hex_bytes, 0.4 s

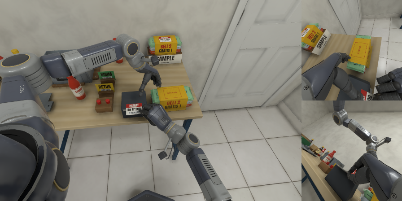R -41 536 369, -65 44 62, -38 -90 24, 0, tips 16 39 124, 17 51 125, 6 44 70, -10 40 62, -21 40 56. L -1 497 464, -2 94 -35, -63 -29 -72, 96, tips 15 19 119, 21 -113 121, 4 -113 122, -12 -114 118, -28 -111 98. Base. Head 18 51. Camera 618, 0 78 63, 100 0 0

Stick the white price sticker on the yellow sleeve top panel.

800800800800800800FFF8008008008008008008008017C980280B7CC7F880F7D2800800800800800800000800800800800800800800800800800800800800800800800800800800800
